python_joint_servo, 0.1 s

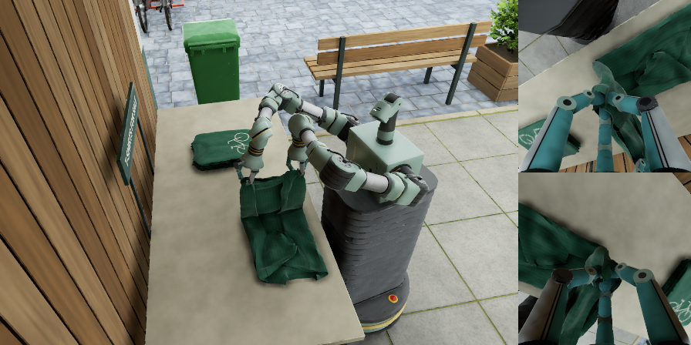R joints 123 23 -109 87 -105 98 -53, 576 -124 1062, 27 -6 -96, -14 -99 2, 2, tips 0 -11 143, 7 4 142, -6 4 142. L joints 119 1 -87 97 -96 109 142, 359 -88 1062, 0 0 -100, 16 99 0, 3, tips 0 11 144, 8 -3 143, -8 -4 143. Torso joints 281. Base. Camera 917 997 2117, -25 -71 -65, -93 36 -4
right.servo_j([2.153, 0.396, -1.908, 1.510, -1.828, 1.714, -0.918])
right.gripper.move(0.002)
right.move_thumb(0.000, -0.011, 0.143)
right.move_index(0.007, 0.004, 0.142)
right.move_middle(-0.006, 0.004, 0.142)
left.servo_j([2.081, 0.017, -1.515, 1.688, -1.681, 1.909, 2.481])
left.gripper.move(0.003)
left.move_thumb(0.000, 0.011, 0.144)
left.move_index(0.008, -0.003, 0.143)
left.move_middle(-0.008, -0.004, 0.143)
torso.move(0.281)
base.move(0.000, 0.000, 0.000)

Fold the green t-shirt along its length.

right.servo_j([2.165, 0.453, -1.919, 1.550, -1.832, 1.713, -0.935])
right.gripper.move(0.015)
right.move_thumb(0.000, 0.009, 0.131)
right.move_index(-0.016, -0.009, 0.123)
right.move_middle(0.016, -0.010, 0.124)
left.servo_j([2.084, -0.043, -1.512, 1.635, -1.680, 1.906, 2.491])
left.gripper.move(0.016)
left.move_thumb(0.000, -0.008, 0.131)
left.move_index(-0.017, 0.010, 0.123)
left.move_middle(0.017, 0.010, 0.123)
base.move(0.003, 0.014, -0.002)
